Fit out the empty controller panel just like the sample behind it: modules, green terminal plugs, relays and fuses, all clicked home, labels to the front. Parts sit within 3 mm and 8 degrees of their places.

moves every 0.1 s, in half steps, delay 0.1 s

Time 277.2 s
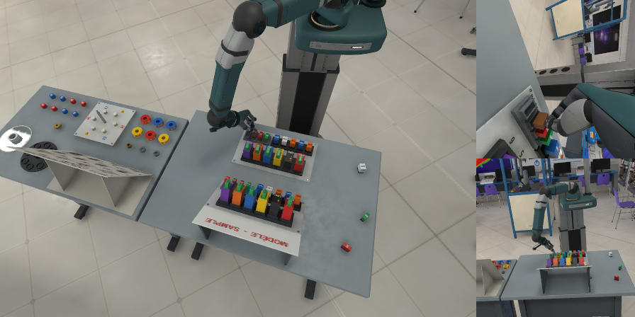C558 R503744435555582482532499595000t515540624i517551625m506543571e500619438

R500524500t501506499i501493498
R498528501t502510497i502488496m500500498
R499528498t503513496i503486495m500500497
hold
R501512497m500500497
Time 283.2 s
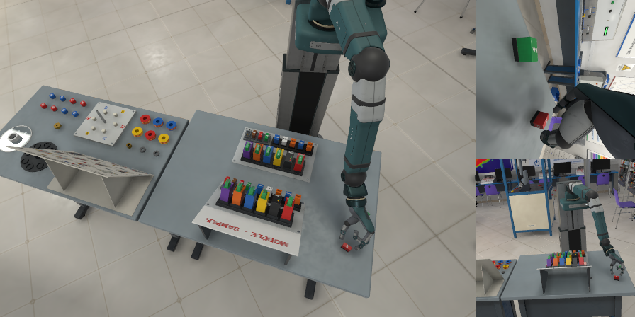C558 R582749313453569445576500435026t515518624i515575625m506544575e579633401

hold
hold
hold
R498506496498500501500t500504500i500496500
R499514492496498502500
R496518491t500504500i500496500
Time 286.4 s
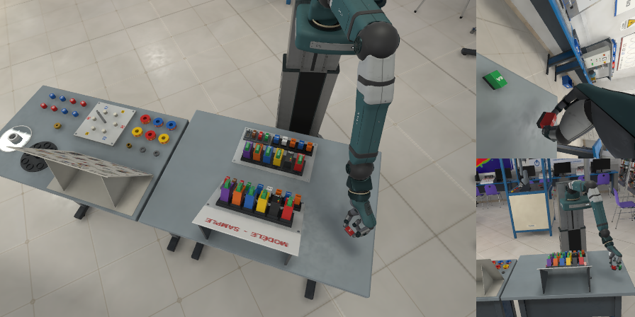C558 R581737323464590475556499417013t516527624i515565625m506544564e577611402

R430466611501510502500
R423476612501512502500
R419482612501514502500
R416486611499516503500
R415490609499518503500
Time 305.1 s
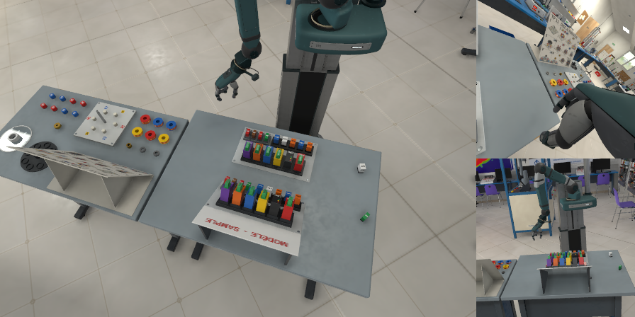C558 R475718460500600500403500477028t515517624i515577626m507543574e502577470

hold
hold
hold
hold
hold
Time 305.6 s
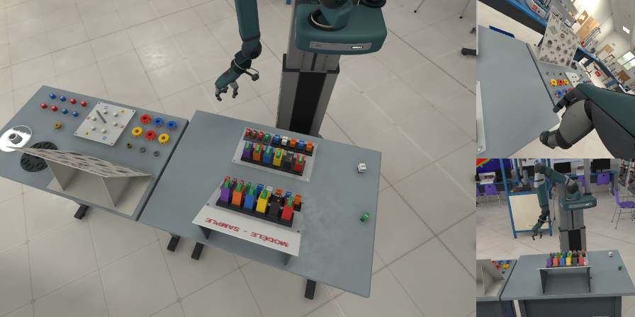C558 R475718460500600500403500477028t515517624i515577626m507543574e502577470

done
